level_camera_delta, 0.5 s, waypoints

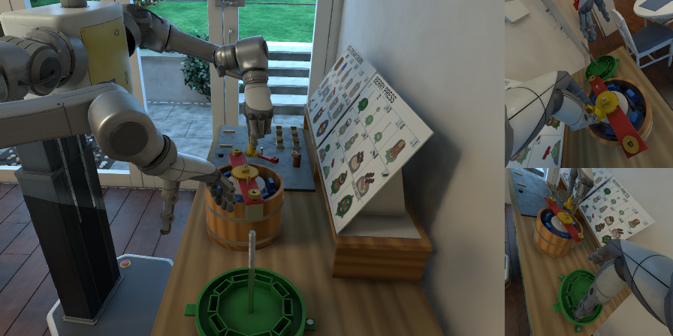R -100 407 542, 0 100 0, 78 0 63, 104, tips 9 -10 133, 25 112 135, 6 113 135, -11 113 131. L 10 416 866, 0 100 0, -20 0 98, 5, tips 16 -36 134, 18 -66 135, 7 -48 68, -11 -47 60. Base. Camera 1463, 1 50 87, 100 -2 0

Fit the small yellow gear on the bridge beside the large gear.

R500500500500500500500t500500500i500500500m500500500r500500500 L491480408499501499495t501483495i502515495m500500500r500501500 B500500500
